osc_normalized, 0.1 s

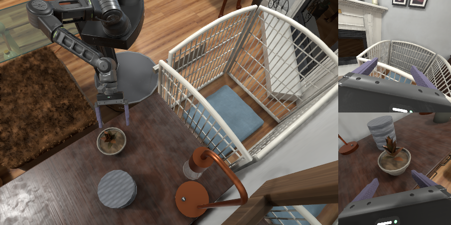R 191 -733 51, 19 -73 -66, -97 -25 -1, 110. L 522 209 219, 85 -40 -33, -44 -90 -6, 110. Camera 441 -1070 928, -1 44 -90, 99 13 6

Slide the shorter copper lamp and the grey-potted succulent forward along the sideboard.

[0.000, 0.000, 0.000, 0.000, 0.000, 0.000, -1.00, 0.000, 0.000, 0.000, 0.000, 0.000, 0.000, -1.00]
